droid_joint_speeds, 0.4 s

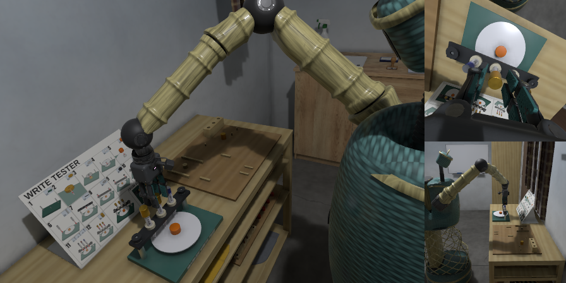R joints 134 2 46 95 -40 -56 53, 698 136 180, 0 0 -100, -11 99 0, 40. Torso joints 541. Base. Camera 105 595 794, 51 -68 -53, -84 -52 -13

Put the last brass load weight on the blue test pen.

[0.03, 0.04, 0.05, -0.01, 0.00, -0.08, 0.00, 0.64, 0.000, 0.000, 0.000, 0.000]
